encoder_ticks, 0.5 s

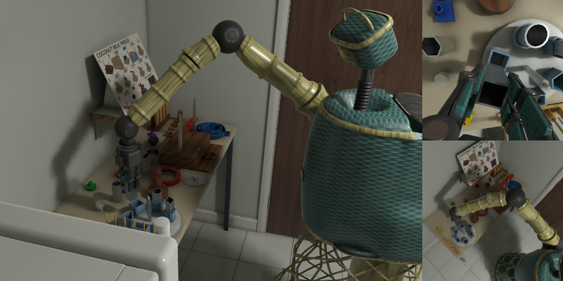R joints 129 0 24 85 -25 -49 -18, 829 -14 155, 1 0 -100, -78 63 -1, 33. Torso joints 581. Camera 427 1236 1005, 7 -89 -46, -100 -9 2
3520,2049,2322,3020,1762,1492,1838,33,581

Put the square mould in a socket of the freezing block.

3528,2051,2311,3052,1765,1512,1856,23,581
